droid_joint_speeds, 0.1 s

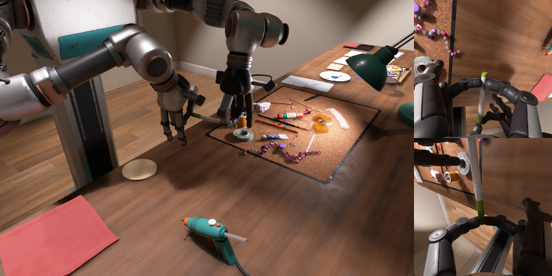R joints 63 29 -61 104 89 -79 150, 571 -30 109, -10 57 -82, 10 -81 -57, 3, tips 0 -13 128, 23 78 145, 0 8 130, -23 77 145. L joints 84 7 -84 45 -88 79 -43, 693 -10 107, 5 -25 -97, 17 -95 26, 4, tips 0 13 128, 23 -78 145, 0 -8 130, -23 -78 145. Torso joints 603. Camera 1077 -555 475, -55 65 -52, 77 64 -2

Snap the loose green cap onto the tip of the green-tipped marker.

[0.00, 0.00, 0.00, 0.00, 0.00, 0.00, 0.00, 1.00, 0.000, 0.000, 0.000, 0.000, 0.000, 0.000, 0.000, 0.000, 0.000, 0.000, 0.000, 0.000, 0.00, 0.00, 0.00, 0.00, 0.00, 0.00, 0.00, 1.00, 0.000, 0.000, 0.000, 0.000, 0.000, 0.000, 0.000, 0.000, 0.000, 0.000, 0.000, 0.000, 0.000]
